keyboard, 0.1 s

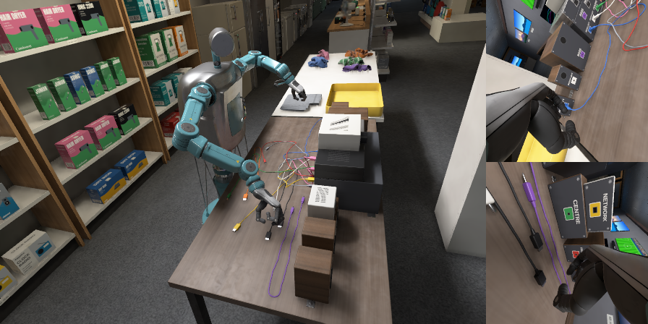R 0 769 780, -24 78 -58, 92 0 -39, 12, tips 18 28 106, 17 66 108, 7 44 74. L 289 667 1754, 20 96 19, -69 0 73, 9, tips 18 -30 106, 18 -64 108, 7 -43 74. Base. Camera 830, -6 52 85, 99 12 0

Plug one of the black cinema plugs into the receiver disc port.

R> f1
